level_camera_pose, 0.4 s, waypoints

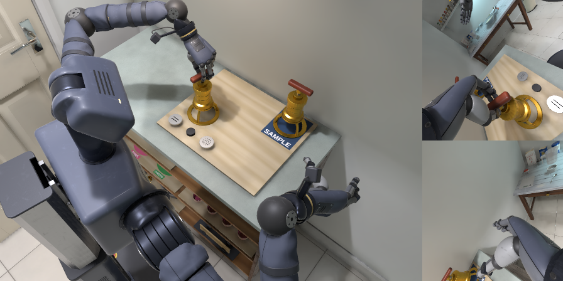R 271 678 401, 27 36 89, 91 22 -36, 96, tips 15 -12 123, 21 106 124, 4 106 125, -13 107 122, -28 104 102. L -34 813 866, 11 99 9, -64 0 77, 19, tips 14 -26 124, 24 -61 125, 7 -61 124, -10 -43 56, -22 -41 51. Base. Camera 1030, 0 81 59, 100 0 0
R568670350527536589591522464096t500500500i500500500m500500500r500500500l500500500 L491703467511599509436500577019t500500500i500500500m500500500r500500500l500500500 B500500500

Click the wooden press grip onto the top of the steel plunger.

L491695467514598511436500577048t501516499i500482500m500482500r500503503l501503503
